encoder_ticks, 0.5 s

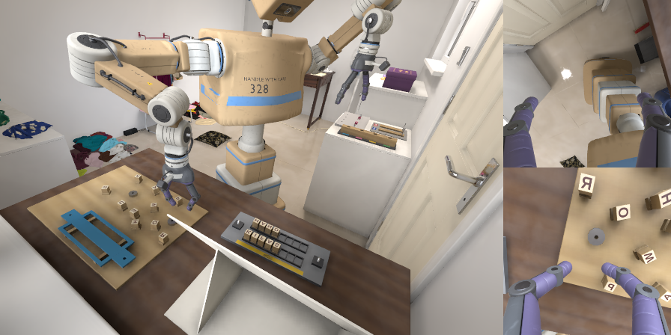R joints 106 75 -125 123 -70 -9 -84, 266 -427 803, 0 0 -100, -77 -64 -1, 38, tips 0 -28 146, 0 27 147. L joints 149 27 -112 117 -71 47 -91, 308 200 1089, 0 0 -100, 0 -100 0, 126, tips 0 75 146, 0 -74 147. Torso joints 459. Base. Camera 802 -574 1292, -68 50 -54, 54 84 10
3256,2898,625,3453,1255,1950,1095,38,0,-28,146,0,27,147,3744,2350,775,3384,1235,2586,1010,126,0,75,146,0,-74,147,459,0,0,2048

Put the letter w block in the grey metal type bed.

3242,3137,673,3446,1187,1926,502,38,0,-28,146,0,27,147,3742,2350,773,3382,1235,2583,1007,126,0,75,146,0,-74,147,460,0,0,2048
